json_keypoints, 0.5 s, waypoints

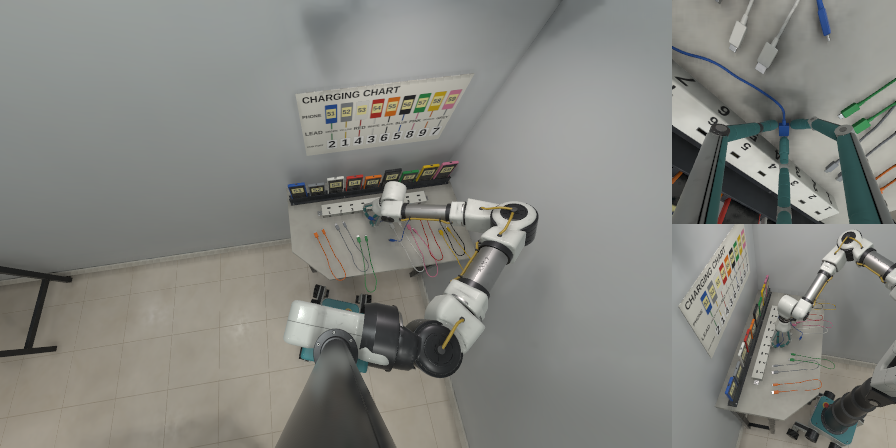R 508 -65 14, 6 17 -98, -63 77 9, 23, tips 0 -18 199, 16 9 199, -15 9 200. Base. Camera 34 4 1100, 35 7 -93, 20 -98 0
{"arm": {"points": [500.7, -84.9, 131.7, 521.5, -81.4, 11.6, 494.4, -48.5, 15.5], "thumb": [0.0, -17.5, 199.3], "index": [15.6, 8.9, 199.3], "middle": [-15.2, 9.2, 199.7]}, "base": [0.0, 0.0, 0.000]}

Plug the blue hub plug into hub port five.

{"arm": {"points": [501.0, -84.6, 128.9, 515.6, -74.1, 9.7, 501.3, -56.7, 11.6], "thumb": [0.0, -9.1, 197.7], "index": [5.3, 2.9, 196.7], "middle": [-5.0, 2.5, 196.9]}, "base": [-0.1, 0.1, 0.000]}
